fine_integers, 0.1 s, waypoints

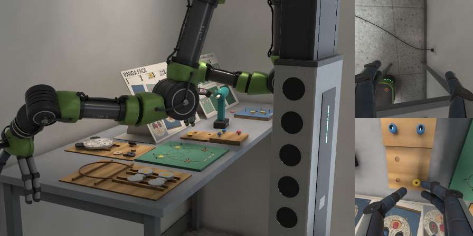R 400 -185 70, 2 -7 -100, -32 94 -8, 28, tips 0 -23 145, 12 22 146, -12 22 146. L 391 647 67, 12 12 -99, 99 -1 12, 126, tips 0 75 145, 12 -74 147, -12 -74 147. Base. Camera -563 1332 495, 55 -81 -23, -83 -56 0
39959,-18480,6956,-5128,30860,-1205,2761,0,-2297,14538,1151,2192,14626,-1152,2155,14638,39072,64676,6660,-22189,-22057,-2676,12610,0,7519,14543,1152,-7409,14653,-1151,-7409,14653,0,0,0

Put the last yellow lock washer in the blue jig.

39868,-18177,6253,-4977,30914,-1095,2765,0,-2280,14531,1151,2249,14619,-1151,2164,14633,39086,64614,6694,-22189,-22056,-2698,12610,0,7520,14542,1151,-7410,14652,-1152,-7410,14652,49,46,-3
